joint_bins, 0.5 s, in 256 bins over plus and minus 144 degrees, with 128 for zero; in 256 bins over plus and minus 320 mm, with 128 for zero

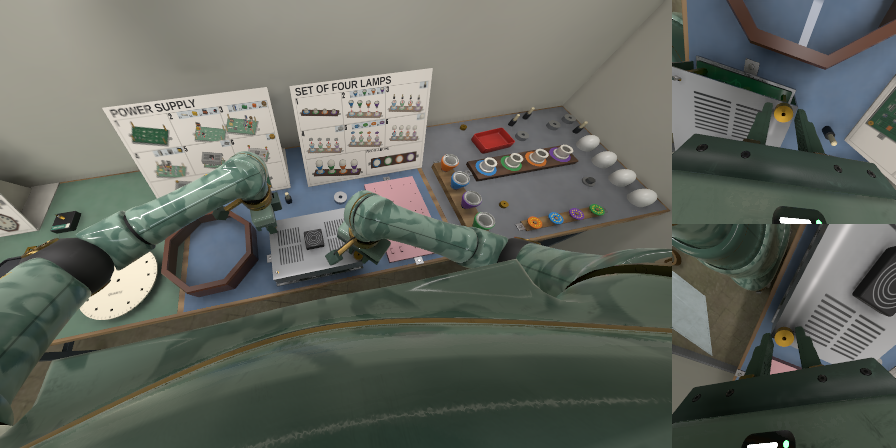R joints 23 28 -58 122 82 -133 -15, 280 -112 73, 0 0 -100, 76 65 0, 32. L joints 52 25 -74 94 88 -109 15, 416 105 74, 0 1 -100, 99 11 0, 32. Torso joints 425. Base. Camera 101 -13 630, 44 -9 -89, -21 -98 0

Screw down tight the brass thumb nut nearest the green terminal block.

132 130 123 128 129 132 74 74 128 128 129 128 128 128 183 75 128 128 128 128
